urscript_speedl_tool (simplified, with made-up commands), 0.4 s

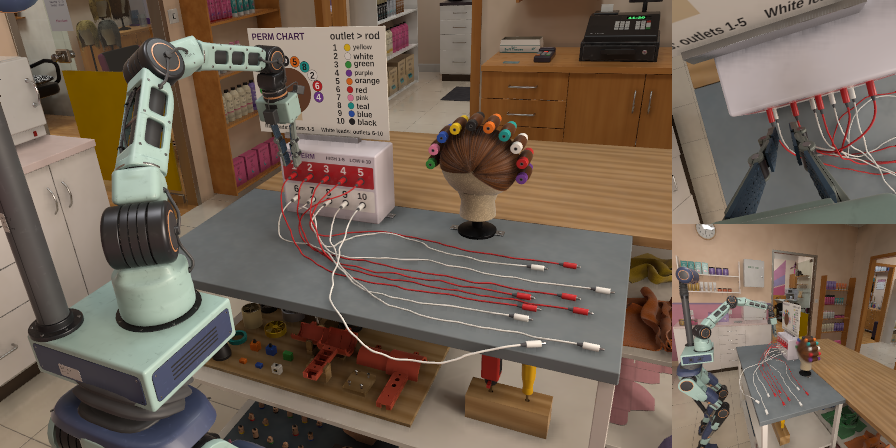R -163 509 1502, 9 98 18, 89 0 -45, 22. Base. Camera 702, -3 43 90, 100 8 0

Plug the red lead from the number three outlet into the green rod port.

speedl(in_tool([-0.089, 0.191, -0.090, 0.00, 0.12, 0.00]), a=5)
rq_move(215)
set_base([0.000, 0.000, 0.000])
